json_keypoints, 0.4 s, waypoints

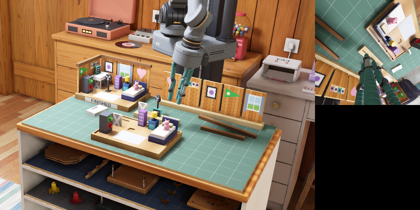R 360 325 120, 7 -16 -98, 92 40 0, 26. Base. Camera 1371 1341 681, -62 -68 -38, -76 65 7
{"arm": {"points": [351.9, 343.8, 238.0, 338.9, 315.4, 119.9, 381.4, 333.9, 119.8]}, "base": [0.0, 0.0, 0.000]}

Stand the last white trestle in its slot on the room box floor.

{"arm": {"points": [352.8, 341.2, 238.5, 339.7, 313.0, 120.3, 382.2, 331.5, 120.3]}, "base": [31.0, -70.4, 0.001]}
